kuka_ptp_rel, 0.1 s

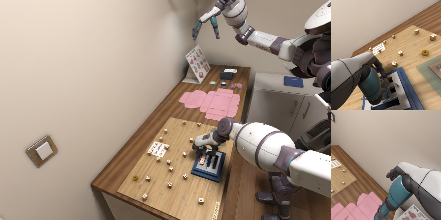R joints 115 60 -47 115 -101 107 -134, 620 -311 1375, 0 0 -100, 100 0 0, 119, tips 21 -14 152, 30 130 154, 6 130 155. L joints 114 68 -111 126 47 -53 66, 611 250 907, -6 -3 -100, -99 16 5, 7, tips 24 -38 134, 26 -76 136, 9 -55 81. Torso joints 473. Base. Camera 642 915 1644, 19 -81 -56, -98 -18 -8

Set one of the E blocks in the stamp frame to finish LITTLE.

L: GRIP(16.6)
L: SET_index({index_x -0.1, index_y -1.1, index_z 0.0})
L: SET_middle({middle_x 0.0, middle_y 0.4, middle_z 1.7})
